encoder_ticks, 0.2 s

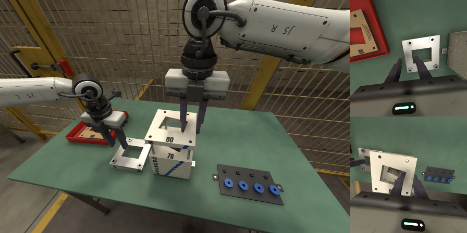R joints 110 20 -86 97 -70 99 -92, 400 -41 215, 0 -1 -100, -15 -99 1, 31. L joints 109 51 -112 108 -81 79 -134, 440 242 67, 0 0 -100, -14 -99 0, 46. Torso joints 344. Base. Head 1 41. Camera 155 2 472, 76 1 -65, 2 -100 0
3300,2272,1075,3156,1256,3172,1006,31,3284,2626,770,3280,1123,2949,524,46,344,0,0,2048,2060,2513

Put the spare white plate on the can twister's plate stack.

3286,2277,1069,3170,1243,3158,1010,15,3284,2626,770,3280,1123,2949,524,46,344,0,0,2048,2060,2513
